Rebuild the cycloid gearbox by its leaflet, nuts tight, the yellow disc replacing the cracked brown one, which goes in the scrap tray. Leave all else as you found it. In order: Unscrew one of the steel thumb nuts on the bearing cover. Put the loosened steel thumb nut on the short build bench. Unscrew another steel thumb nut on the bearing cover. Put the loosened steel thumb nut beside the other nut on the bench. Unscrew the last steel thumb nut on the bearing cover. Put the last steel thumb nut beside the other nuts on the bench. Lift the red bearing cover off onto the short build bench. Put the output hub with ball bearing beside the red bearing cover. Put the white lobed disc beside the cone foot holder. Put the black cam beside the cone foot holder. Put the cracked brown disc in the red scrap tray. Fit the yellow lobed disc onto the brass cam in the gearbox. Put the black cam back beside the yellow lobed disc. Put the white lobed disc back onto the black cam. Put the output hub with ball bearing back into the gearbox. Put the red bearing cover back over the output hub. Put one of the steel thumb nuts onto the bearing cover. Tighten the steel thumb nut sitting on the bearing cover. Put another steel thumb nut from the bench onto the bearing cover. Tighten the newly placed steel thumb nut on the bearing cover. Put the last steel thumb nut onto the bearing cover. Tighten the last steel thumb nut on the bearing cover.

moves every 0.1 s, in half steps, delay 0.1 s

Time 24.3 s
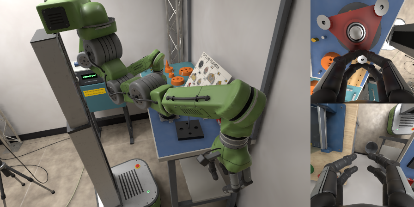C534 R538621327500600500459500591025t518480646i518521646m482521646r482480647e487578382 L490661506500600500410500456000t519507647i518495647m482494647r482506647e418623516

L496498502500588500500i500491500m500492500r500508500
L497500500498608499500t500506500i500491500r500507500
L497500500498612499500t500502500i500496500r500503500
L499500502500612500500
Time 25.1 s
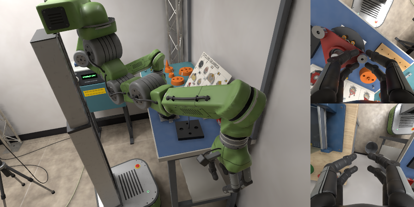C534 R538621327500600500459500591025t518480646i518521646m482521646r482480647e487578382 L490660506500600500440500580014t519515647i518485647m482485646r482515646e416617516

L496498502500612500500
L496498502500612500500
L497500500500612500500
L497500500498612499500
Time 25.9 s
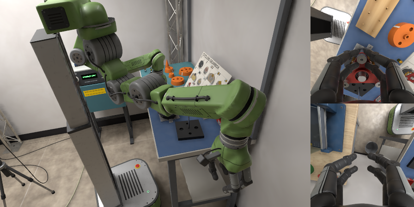C534 R538621327500600500459500591025t518480646i518521646m482521646r482480647e487578382 L490660506500600500585500553014t519515647i518485647m482485646r482515646e415610516

L496500502500612500500e500502500
L497498500501612498500
L497498500500612500500
L497498500500612500500
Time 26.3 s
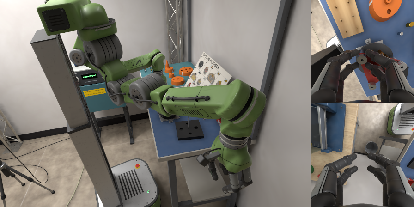C534 R538621327500600500459500591025t518480646i518521646m482521646r482480647e487578381 L490661506500600500596500473014t519515647i518485647m482485646r482515646e414609516

L496500502498612499500
L497500500498612499500
L497500500500612500500
L499498502500612500500
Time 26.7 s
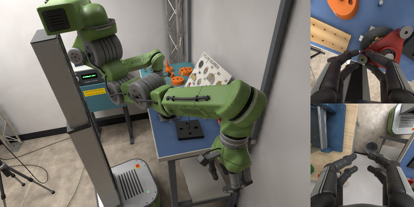C534 R538621327500600500459500591025t518480646i518521646m482521646r482480647e487578381 L490661506500600500536500407014t519515647i518485647m482485646r482515646e414604516

L499498502500606500500
L497498503500566500500
L496498502500524500500
hold
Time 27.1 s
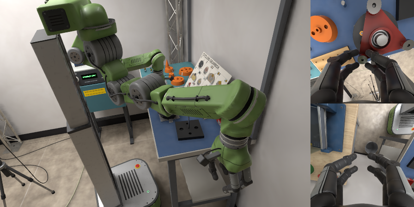C534 R538621327500600500459500591025t518480646i518521646m482521646r482480647e487578381 L490660506500600500478500402014t519515647i518485647m482485646r482515646e414604516

L497500500
Lt500497500i500503500m500502500r500498500
Re501498498 L497500500498498499500t500495500i500505500m500505500r500496500e500510500
L497502500498496499500t500495500i500505500
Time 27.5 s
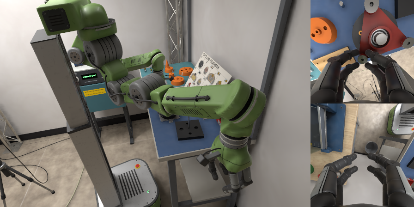C534 R538621327500600500460500591025t518480646i518521646m482521646r482480647e487578382 L490661506500600500477500403010t519512647i518487647m482487647r482513646e414604516

L499502502500494500500t500495500i500505500m500505500r500496500
L499500502500494500500t500495500i500505500m500505500r500496500
L497500500500494500500t500495500i500505500m500505500r500499500
Li500505500m500505500r500501500
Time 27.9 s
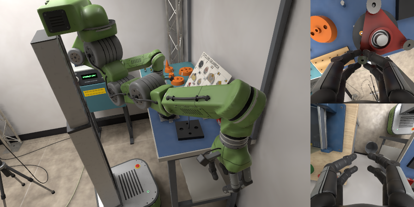C534 R538621327500600500459500591025t518480646i518521646m482521646r482480647e487578382 L490661506500600500481500402000t519507647i518492647m482492647r482510647e414605516

L497498500500496500500t500496498i500505498m500505498r500495498
L497498500500486500500t500495498i500507497m500507497r500492498
L499498502500446500500i500507497
L499498502501404498500t500494498i500508497m500507497r500492498
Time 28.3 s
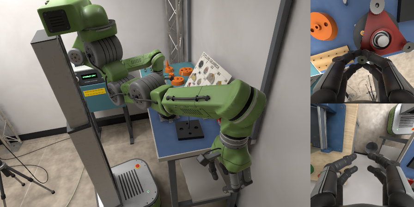C534 R538621327500600500459500591025t518480646i518521646m482521646r482480647e487578382 L490661506500600500499500400000t519506647i518493647m482494646r482507646e414606516

L499498502501384498500t500493497i500510496m500509496r500492497
L499498502500380500500t500492496i500511495m500510495r500491496
L499500502500380500500t500491496i500513494m500512495r500489495
L499500502500380500500t500490495i500514493m500513493r500488494
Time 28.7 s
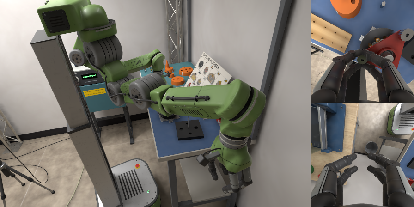C534 R538621327500600500459500591025t518480646i518521646m482521646r482480647e487578382 L490661506500600500575500434000t519505647i518494647m482494646r482506646e415611516

L499498502500380500500m500514493
L499498502500378500500
L499498502500378500500
L499498502500380500500
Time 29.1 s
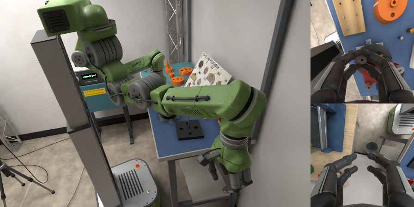C534 R538621327500600500459500591025t518480646i518521646m482521646r482480647e487578382 L490661505500600500599500517000t519505647i518494647m482494646r482506646e416616516

L499498502500380500500
L499498502500380500500
L499498502500378500500
L499498502500378500500e506506499
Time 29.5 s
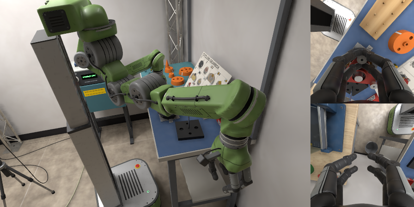C534 R538621327500600500459500591025t518480646i518521646m482521646r482480647e487578382 L490661506500600500549500587000t519505647i518494647m482494646r482506646e417621516

L497498500500380500500m500513494e503496500
L497498500500380500500
L499500502500380500500e504502498
L499500502500378500500e503496500
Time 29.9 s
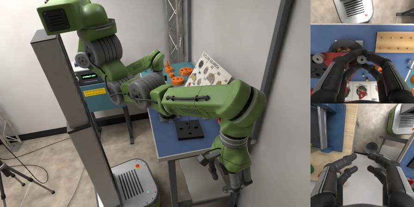C534 R538621327500600500459500591025t518480646i518521646m482521646r482480647e487577382 L490661506500600500474500597000t519505647i518494647m482494646r482506645e417621516

L499498502500378500500e503496500
L499498502500380500500e503502500
L499498502498380499500e500500500
L499498502498378499500e500500500
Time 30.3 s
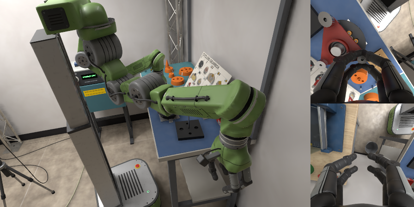C534 R538621327500600500459500591025t518480646i518521646m482521646r482480647e487577382 L490661505499600500409499541000t519503646i518496646m482496646r482504645e418621516

L499498502500378500500e500500500
L497498500500388500500t499491496
L497498500500430500500
L499498502500474500500
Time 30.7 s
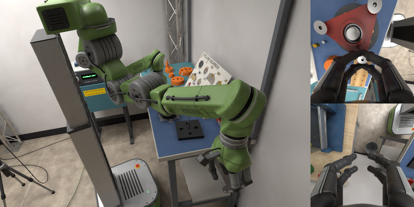C534 R538621327500600500459500591025t518480646i518521646m482521646r482480647e487577382 L490661506500600500408500460000t519504646i518496646m482497645r482504645e418621516

hold
hold
L497500500
L497500500500512500500t499496497i500506497m500505497r500495498
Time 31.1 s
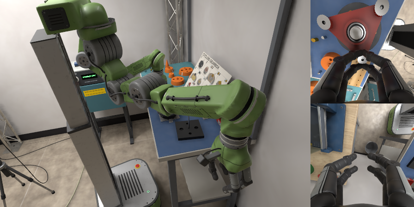C534 R538621327500600500459500591025t518480646i518521646m482521646r482480647e487577382 L490661506499600500410499456000t519504647i518496646m482497645r482504645e418622516

L497500500500550500500t500504499i500496500m500495500r500504501
L497498500500588500500t500511500i500489501m500488501r500510502
L497498500498608499500t500512501i500488501m500487502r500511501
L497500500498614499500t499510501i500489501m500488502r500510501
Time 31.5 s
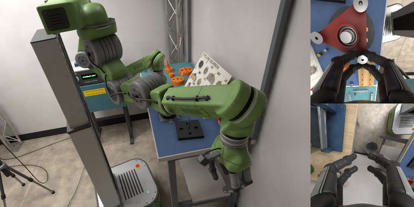C534 R538621327500600500459500591025t518480646i518521646m482521646r482480647e487577382 L490660505500600500400500509008t519513646i518489646m482489646r482511646e417619516

L496500502500612500500t499503501i500496501m500495501r500504501
L497500503500612500500m500499500
L499500502500612500500t500499500i500501500m500501500
L497500500500612500500r500499500
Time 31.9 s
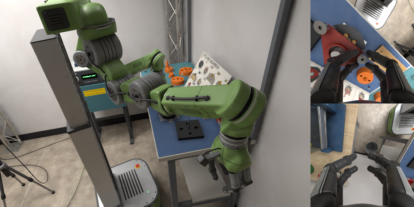C534 R538621327500600500459500591025t518480646i518521646m482521646r482480647e487577382 L490661506499600500440500580015t518516647i518484647m482484647r482516647e416616516

L497498500500612500500
L497498500500612500500
L497498500498612499500
L496500502498612499500
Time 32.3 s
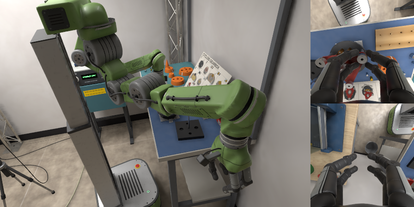C534 R538621327500600500459500591025t518480646i518521646m482521646r482480647e487577382 L490661505499600500518500598015t518515647i518485647m482485647r482515647e415612516

L497498503501612498500
L497500500501612498500
L497500500500612500500e500498500
L497500500500612500500
